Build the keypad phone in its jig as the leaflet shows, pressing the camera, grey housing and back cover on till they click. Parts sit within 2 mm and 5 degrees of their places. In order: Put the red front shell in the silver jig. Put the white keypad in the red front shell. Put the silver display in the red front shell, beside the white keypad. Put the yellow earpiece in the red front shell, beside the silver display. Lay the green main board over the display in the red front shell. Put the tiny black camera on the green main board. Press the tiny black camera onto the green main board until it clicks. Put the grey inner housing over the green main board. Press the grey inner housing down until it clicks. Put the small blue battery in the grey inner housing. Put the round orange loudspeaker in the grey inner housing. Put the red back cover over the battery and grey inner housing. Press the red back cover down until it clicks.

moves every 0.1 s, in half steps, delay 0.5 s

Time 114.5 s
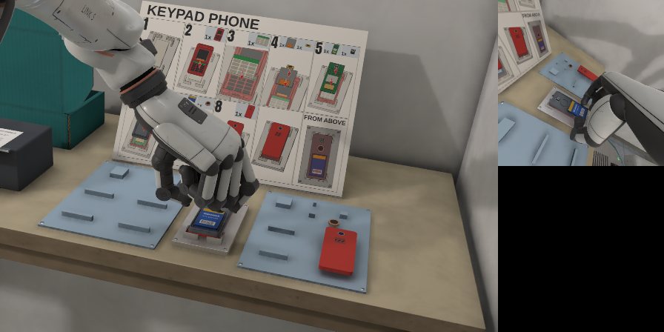C525 R494613447502600505598499480018t524539655i524594657m509562603r486557591l469556580e452514348

R504498498t500503500i500497500l500499502
R510488502t500505500i500494500l500499502
R522478505500498500500
R546470508498492501500t500503500
R570470515497488499500
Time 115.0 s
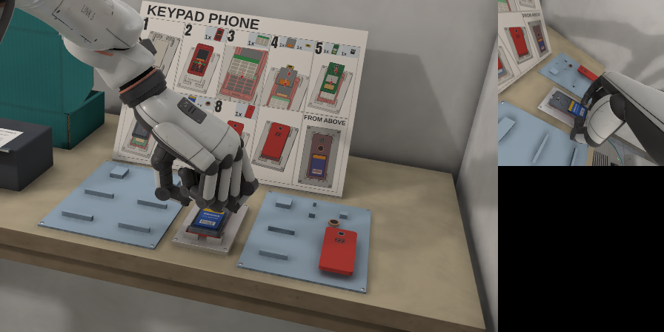C525 R494613447502600505598499480018t524539655i524594657m509562605r486557594l470556583e452514348

R587480520497484499500t500498499i500499499
R595492521497482499500t500499499i500496498m500500499r500500499l501500499
R600498522497482499500t500501500i500499500m500500501r500501500l501500500
R598500523497482499500t500502500i500498500m500500501
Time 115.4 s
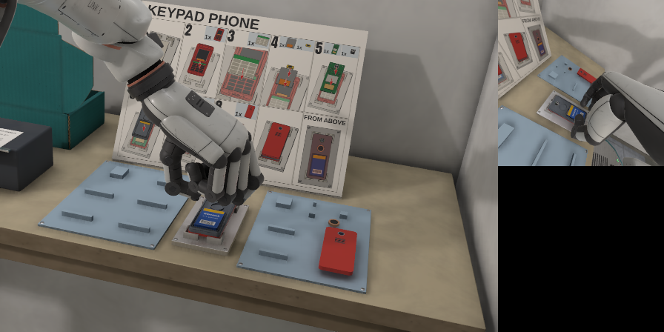C525 R499609448502600504598499483011t524544655i525589657m509562605r486557594l469555585e453514348

R596506522496482497500t501505499i501496499m500500498r500501497l500501498
R592516520498482496500t500501500i500500499m500501500r500499500l500501500
R574530515501486497500i500501500r500500501l500500501
R554540511501492497500m500500502r500500502
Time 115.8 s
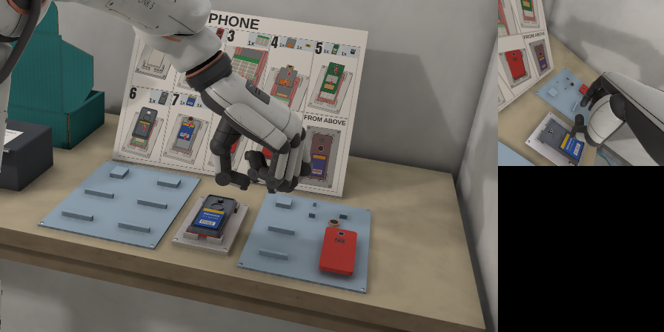C525 R519607453501600501600500495010t524543654i525587656m509562605r486557594l470555584e458516353

R535538507501496497500
R517528503
R506516499
R502508499
